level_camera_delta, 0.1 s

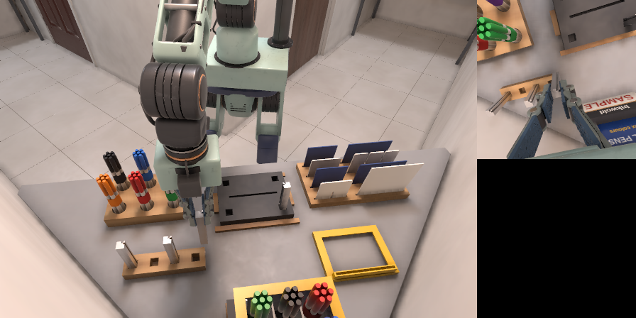R -76 472 292, 0 100 0, 99 0 12, 15. Base. Camera 625, 0 73 68, 100 0 0

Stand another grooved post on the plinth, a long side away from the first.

R526496542500500500485 B500500500
